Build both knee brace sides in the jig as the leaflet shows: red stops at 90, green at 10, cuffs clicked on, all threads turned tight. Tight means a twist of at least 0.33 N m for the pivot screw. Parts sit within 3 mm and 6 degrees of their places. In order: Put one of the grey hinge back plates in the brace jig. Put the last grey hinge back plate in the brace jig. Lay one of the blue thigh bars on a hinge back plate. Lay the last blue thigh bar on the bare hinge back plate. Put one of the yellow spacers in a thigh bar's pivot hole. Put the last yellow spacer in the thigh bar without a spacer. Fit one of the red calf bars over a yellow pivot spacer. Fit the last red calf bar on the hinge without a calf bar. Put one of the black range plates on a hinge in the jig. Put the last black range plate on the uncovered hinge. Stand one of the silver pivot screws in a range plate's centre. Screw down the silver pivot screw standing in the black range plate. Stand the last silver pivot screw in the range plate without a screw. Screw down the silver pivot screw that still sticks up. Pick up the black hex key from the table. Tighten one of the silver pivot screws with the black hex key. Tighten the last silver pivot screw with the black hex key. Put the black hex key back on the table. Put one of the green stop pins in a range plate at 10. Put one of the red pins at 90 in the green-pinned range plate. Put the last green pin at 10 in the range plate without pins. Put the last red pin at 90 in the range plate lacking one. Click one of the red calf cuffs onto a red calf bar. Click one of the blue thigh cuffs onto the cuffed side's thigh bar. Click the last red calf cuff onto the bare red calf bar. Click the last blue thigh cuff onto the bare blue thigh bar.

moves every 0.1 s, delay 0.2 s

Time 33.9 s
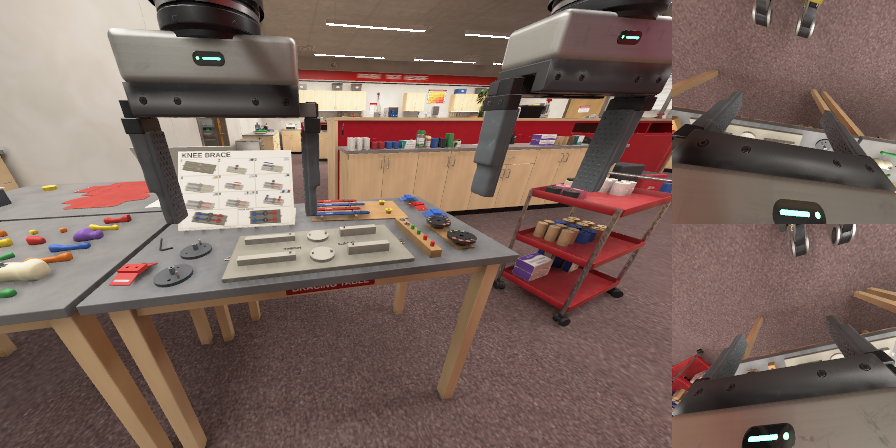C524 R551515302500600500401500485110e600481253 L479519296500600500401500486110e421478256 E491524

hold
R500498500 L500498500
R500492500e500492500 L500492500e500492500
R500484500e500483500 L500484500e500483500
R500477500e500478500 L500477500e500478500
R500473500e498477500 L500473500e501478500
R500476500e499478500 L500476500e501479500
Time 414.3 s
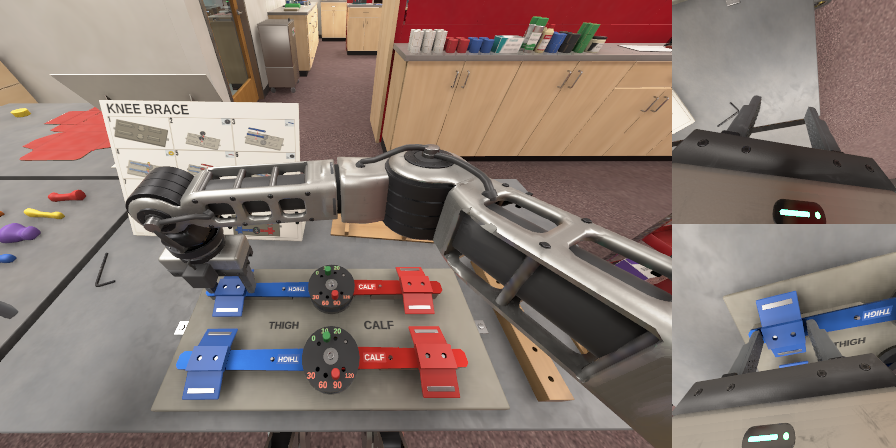C547 R452595297500600501600500501062e524537297 L390571268500600500457500410062e377530199 E500547

R517471501
R533474503500500500508
R550484504e548499515
R560495504e558505514 Le501499500
R566501503
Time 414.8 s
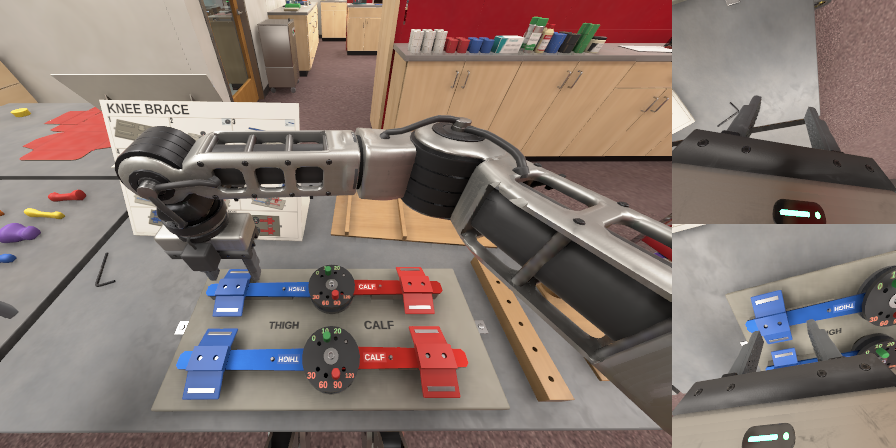C547 R462582298499600501600501501070e538532302 L390571268500600500457500410062e377530199 E500547

R567501502
R567499500
R567499498
R566496497
R566494496
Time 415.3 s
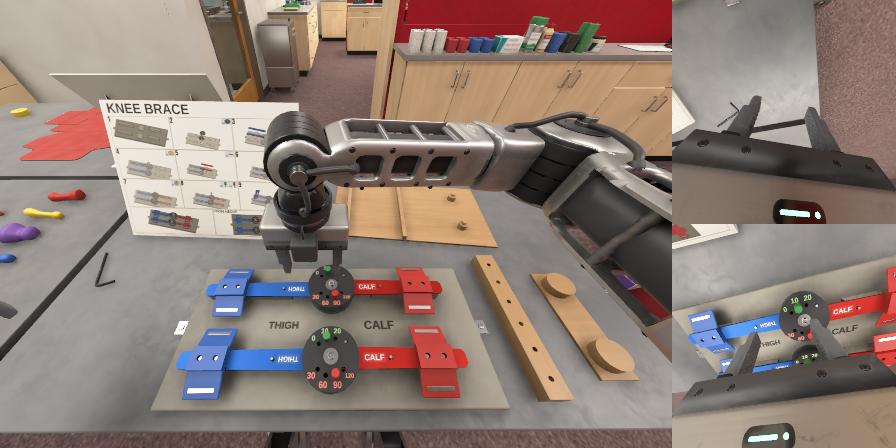C547 R497581299499600501600501501070e573533302 L390571268500600500457500410062e377530199 E500547

R566493494
R566493492
R566493490
R566493489
R566493488
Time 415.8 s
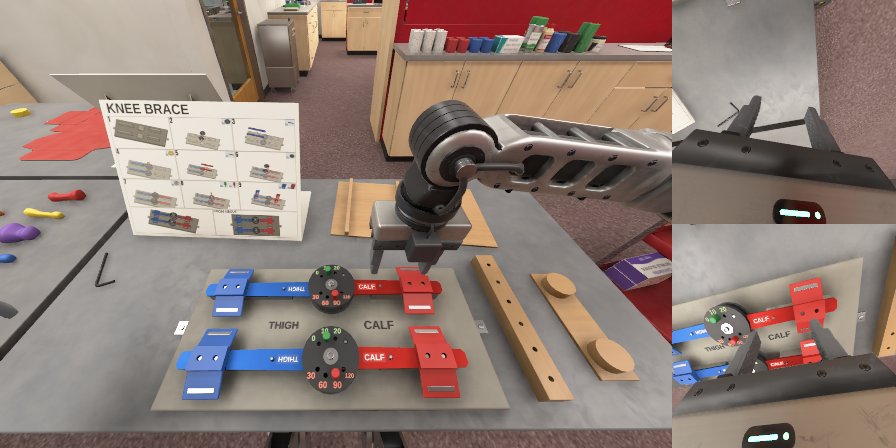C547 R533578296499600501600501501070e608532283 L390571268500600500457500410062e377530199 E500547

R565493486
R565492484
R563492484
R557494484
R549495486
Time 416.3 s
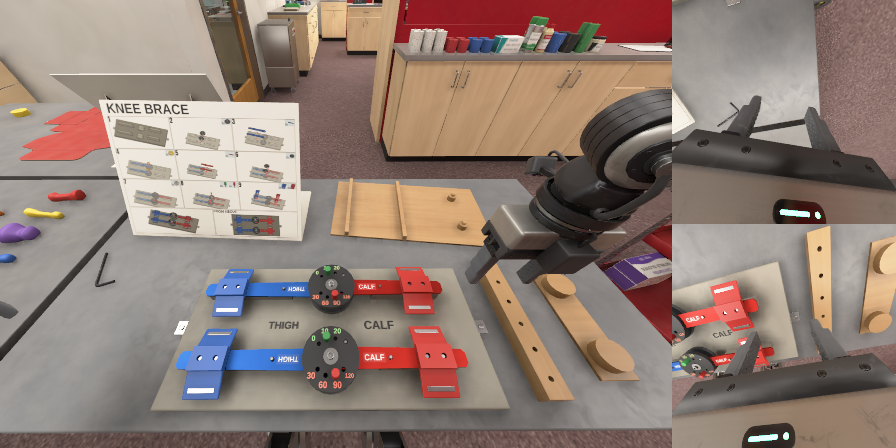C547 R568573289499600501600501501070e629528244 L390571268500600500457500410062e377530199 E500547

R535496490
R521497494
R510499497
hold
hold
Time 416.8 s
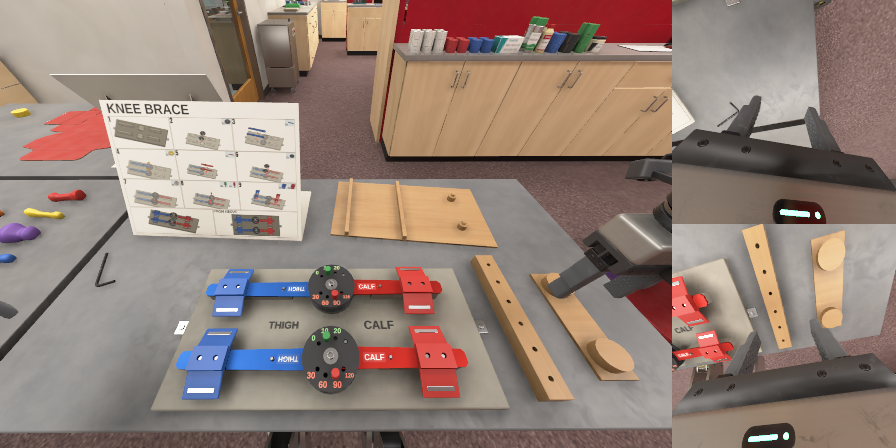C547 R588571283499600501600501501070e630526224 L390571268500600500457500410062e377530199 E500547

hold
hold
hold
hold
hold
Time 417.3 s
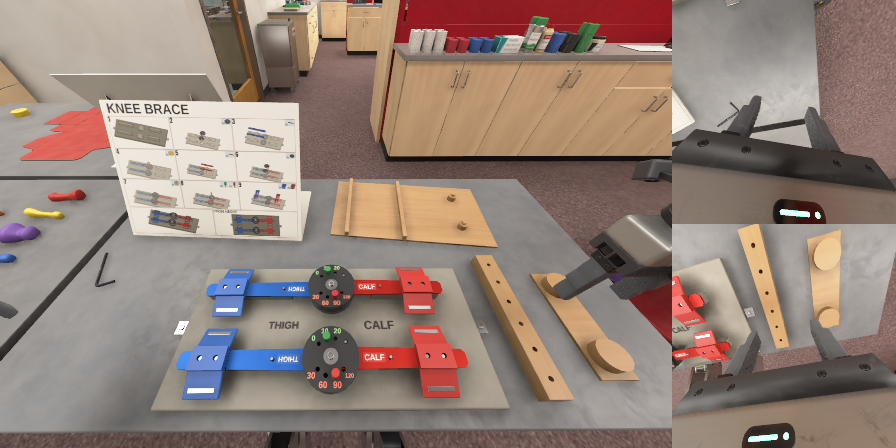C547 R588571283500600501600500501070e630526224 L390571268500600500457500410062e377530199 E500547

hold
hold
hold
hold
hold
